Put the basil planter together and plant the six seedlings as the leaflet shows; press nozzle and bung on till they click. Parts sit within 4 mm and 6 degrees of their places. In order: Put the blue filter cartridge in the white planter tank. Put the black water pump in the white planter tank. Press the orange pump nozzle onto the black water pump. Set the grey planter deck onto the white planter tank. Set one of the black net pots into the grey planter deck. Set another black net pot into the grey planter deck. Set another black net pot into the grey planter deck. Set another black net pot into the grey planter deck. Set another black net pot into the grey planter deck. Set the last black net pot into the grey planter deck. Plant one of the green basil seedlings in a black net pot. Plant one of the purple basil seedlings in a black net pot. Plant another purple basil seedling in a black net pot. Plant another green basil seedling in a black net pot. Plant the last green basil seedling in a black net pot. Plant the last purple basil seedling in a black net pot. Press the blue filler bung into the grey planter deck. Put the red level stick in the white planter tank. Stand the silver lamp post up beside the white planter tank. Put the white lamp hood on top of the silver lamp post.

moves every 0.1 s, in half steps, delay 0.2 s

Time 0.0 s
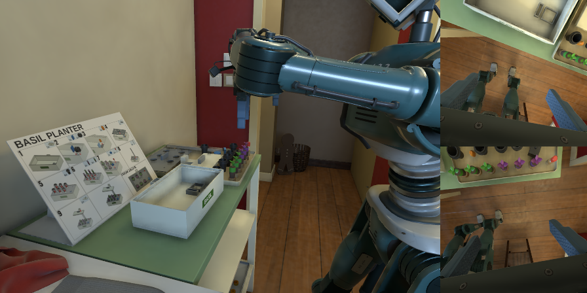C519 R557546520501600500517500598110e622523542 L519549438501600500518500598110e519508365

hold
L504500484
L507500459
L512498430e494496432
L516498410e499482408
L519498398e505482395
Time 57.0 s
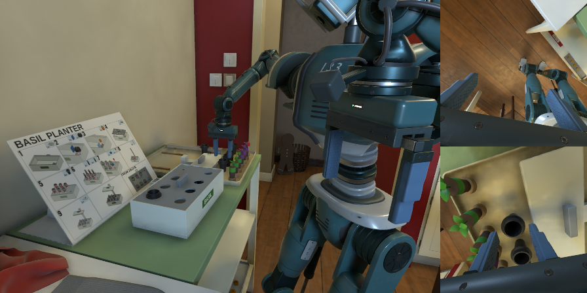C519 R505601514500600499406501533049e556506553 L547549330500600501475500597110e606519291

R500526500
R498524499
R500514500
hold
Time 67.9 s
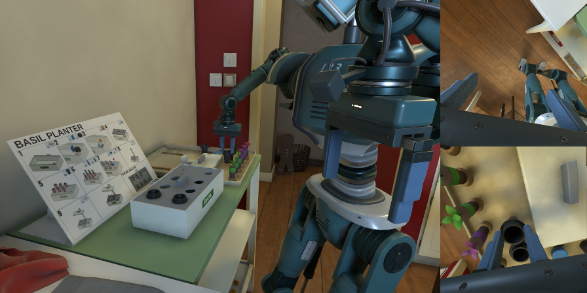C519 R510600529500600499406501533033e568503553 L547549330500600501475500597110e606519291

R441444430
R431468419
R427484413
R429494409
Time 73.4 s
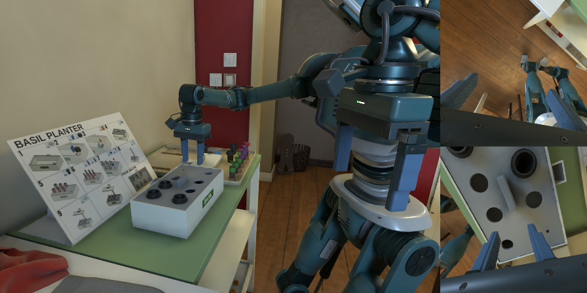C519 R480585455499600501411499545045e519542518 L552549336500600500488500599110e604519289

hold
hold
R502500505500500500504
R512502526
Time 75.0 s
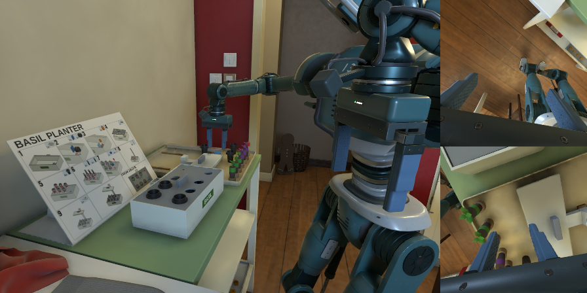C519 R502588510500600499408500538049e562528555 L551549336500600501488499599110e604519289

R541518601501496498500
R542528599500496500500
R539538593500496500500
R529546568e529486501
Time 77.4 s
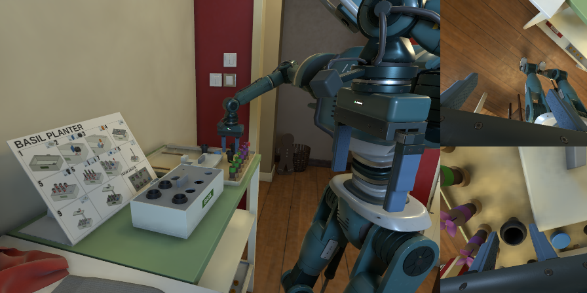C519 R514606541501600500406501533049e579517558 L551549336500600501488500599110e604520289

hold
hold
hold
hold
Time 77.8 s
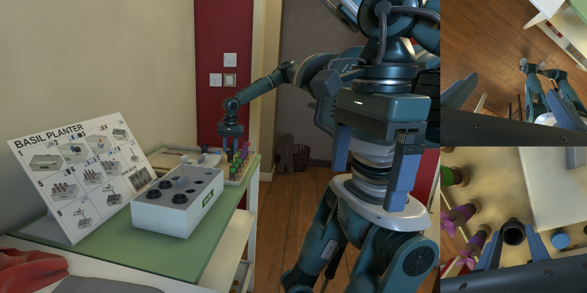C519 R514606541501600500406501533034e579517558 L551549336500600501488500599110e604520289

hold
R496476494
R494452481
R487442454
R478446427
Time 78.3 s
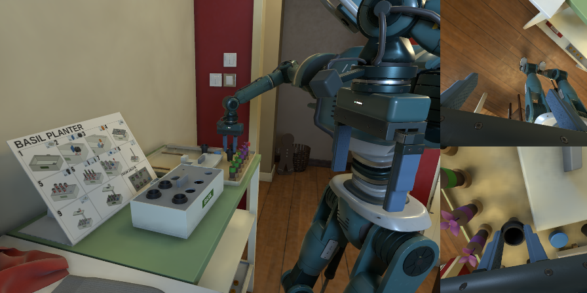C519 R513603541501600500406501533033e579517558 L551549336500600500488500599110e604520289

R469454409
R468464406
R468472402497500501500
R468476399
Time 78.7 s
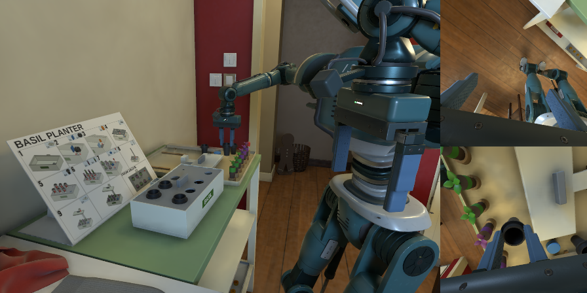C519 R509592525501600500406501533033e575519558 L551549336500600500488500599110e604520289

R468480397e419544475
R468482397e415538469
R468484399
R469484400
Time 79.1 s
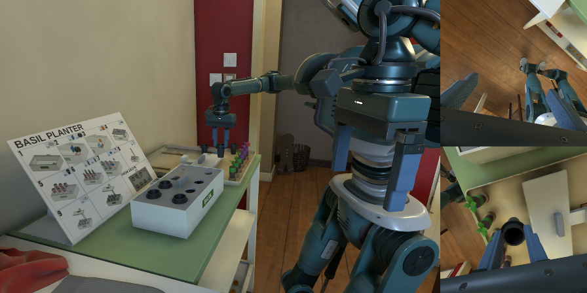C519 R502587503500600500406500533033e561528554 L551549336500600500488500599110e604520289

R468484399
R468482397
R468484397
R468484399
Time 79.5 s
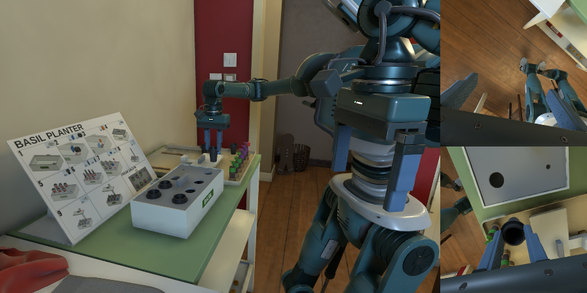C519 R495583482500600500405500533033e542536544 L551549336500600500488500599110e604519289

R468484397
R468486397
R468490397
R468496399e447484413
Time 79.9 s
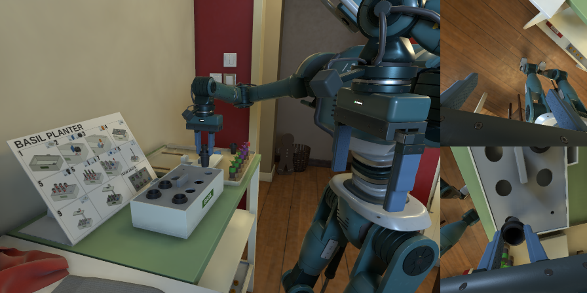C519 R489579460500600500405500533033e525540527 L551549336500600500488500599110e604519289

R469504400e454474417
R471514405
R477528433
R486536464
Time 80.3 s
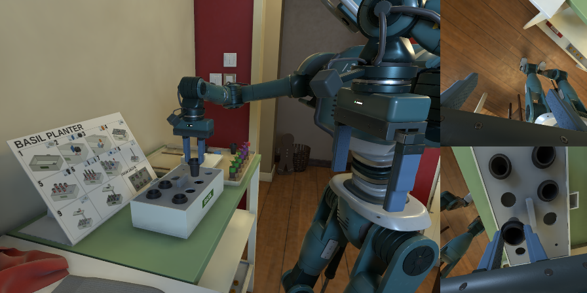C519 R482579438500600501405500533033e513538508 L551549336500600500488500599110e604519289

R495526488
R499510497
hold
hold
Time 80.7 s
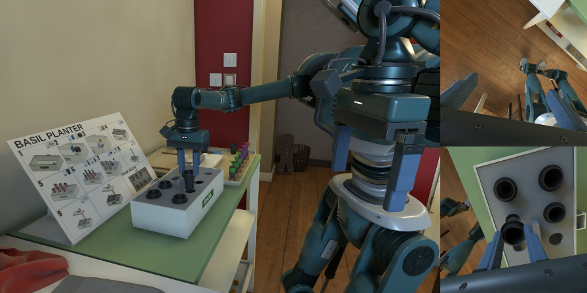C519 R479585431499600500405499533033e511540499 L551549336500600500488500599110e604519289

hold
hold
R502500501
hold
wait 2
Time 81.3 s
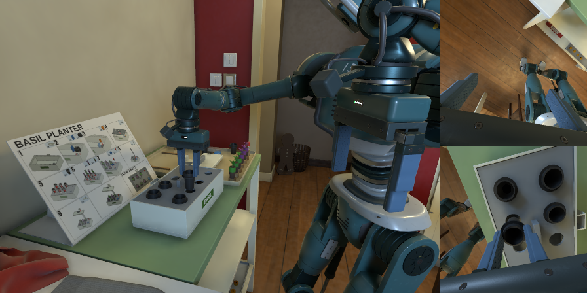C519 R480585431499600500405499532033e511540499 L551549336500600501488500599110e604519289

R499514502501500498500
R499530502
R500542500501500498500
R501542498
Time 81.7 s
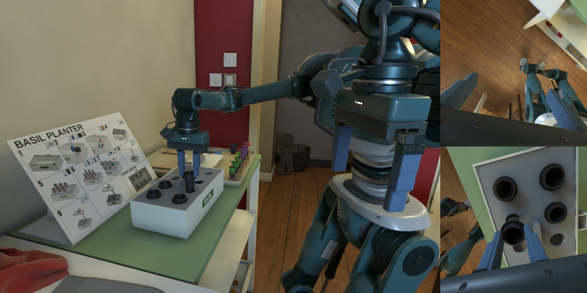C519 R480587431500600501405500532033e511540499 L551549336500600501488500599110e604519289

R500538500
R500530500
R500518500
hold
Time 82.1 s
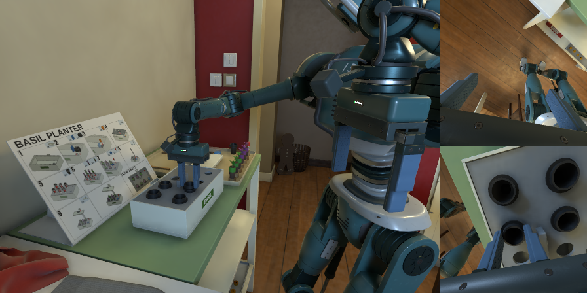C519 R480595431501600501405500533033e512544499 L551549336500600501488500599110e604519289

hold
R500500500500500500512
hold
hold
hold
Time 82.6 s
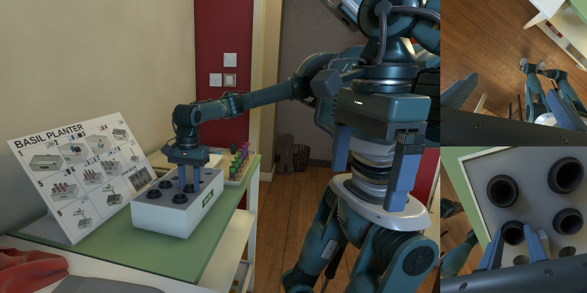C519 R480597431500600501405500532035e512545499 L551549336500600501488500599110e604519289

hold
hold
R500474500
R501450507
R501456543
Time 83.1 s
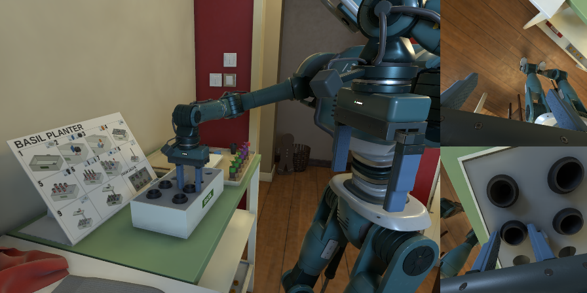C519 R480596431501600501405500532045e512545499 L551549336500600501488500599110e604519289

R501476583e518480572
R502490608
R504494614500500500504
R506498614
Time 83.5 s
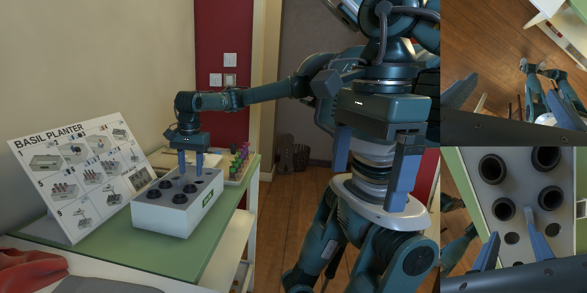C519 R480588443500600501405500533045e514541507 L551549336500600501488499599110e604519289

R503498615
R503500615
R504500614
R504500614
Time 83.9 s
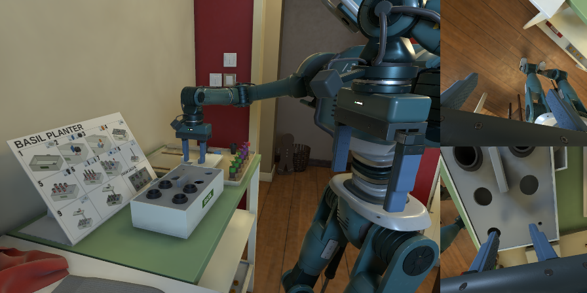C519 R481588468500600500405500532049e524539526 L551549336500600501488499599110e604519289

R503500615
R504502614
R503500615
R503500615
